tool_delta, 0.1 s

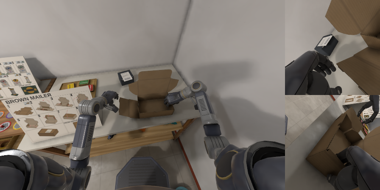R 202 594 394, -4 97 24, -99 -1 -15, 3, tips 14 39 123, 23 57 125, 5 56 123, -12 57 120, -28 57 109. L -191 536 385, 1 97 26, -25 25 -93, 37, tips 15 -20 125, 21 -72 126, 4 -72 125, -12 -73 122, -28 -74 110. Base. Camera 621, 0 77 64, 100 0 0

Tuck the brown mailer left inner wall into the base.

R500500501500500500497t503531484i497483492m500486491r500496498l501499500 L506502521500499504491t501494499i500504500m500502500r500503500l500503500 B500500500
